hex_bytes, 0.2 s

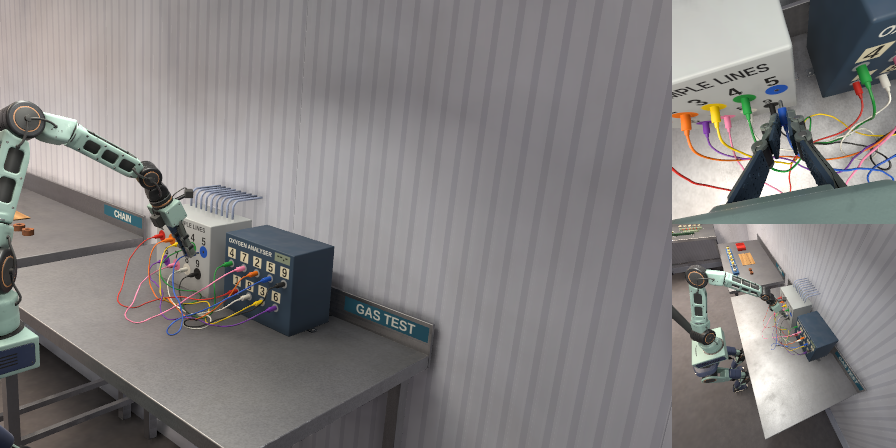R -409 573 1806, 33 87 38, 75 0 -66, 12. Base. Camera 741, 2 24 97, 100 -8 0

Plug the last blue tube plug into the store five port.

8267FD81980F8007E7FFF800800800
